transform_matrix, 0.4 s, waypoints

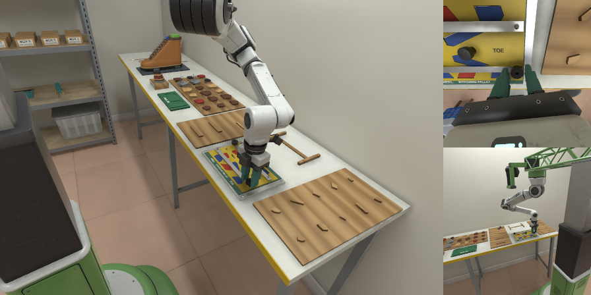R 475 -74 898, 0 0 -100, 7 -100 0, 33. Base. Camera 20 -512 1450, 50 66 -57, 82 -57 5
matrix: 0.997 0.071 -0.001 0.475 0.071 -0.997 0.000 -0.074 -0.001 0.000 -1.000 0.898; gripper: 0.033
base: 0.000 0.000 0.000

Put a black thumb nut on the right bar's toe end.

matrix: 0.995 0.101 -0.001 0.491 0.101 -0.995 -0.001 -0.059 -0.001 0.000 -1.000 0.919; gripper: 0.035
